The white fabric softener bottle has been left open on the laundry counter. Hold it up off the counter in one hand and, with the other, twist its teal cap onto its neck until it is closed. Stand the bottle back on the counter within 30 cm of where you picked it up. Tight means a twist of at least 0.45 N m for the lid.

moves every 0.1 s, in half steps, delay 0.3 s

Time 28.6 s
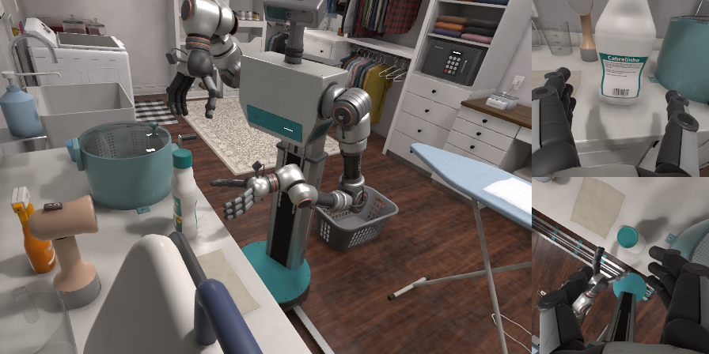C531 R459575448499594465410515542076t500453645i523546647m500546647r477545647e435502548 L479641446409513461461500592126t500575645i523427647m500427647r477427647e598671504

done
